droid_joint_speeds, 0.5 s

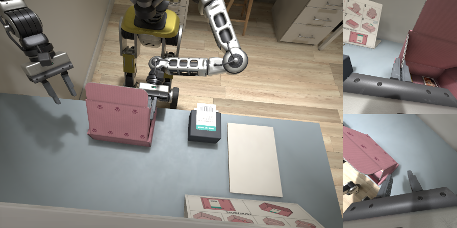R joints 136 42 -135 109 103 -41 -1, 516 -156 1046, 49 28 -83, 79 -55 28, 41. L joints 66 35 -103 120 -23 -91 103, 498 101 934, 99 2 -13, 2 -100 1, 2. Torso joints 387. Base. Camera 759 180 1586, -40 0 -92, -13 99 5

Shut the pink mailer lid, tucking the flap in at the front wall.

[-0.33, -0.78, 0.52, -1.06, 0.50, -1.10, -1.00, 0.60, 0.00, 0.00, 0.00, 0.00, 0.00, 0.00, 0.00, 1.00, 0.000, 0.000, 0.000, 0.000]
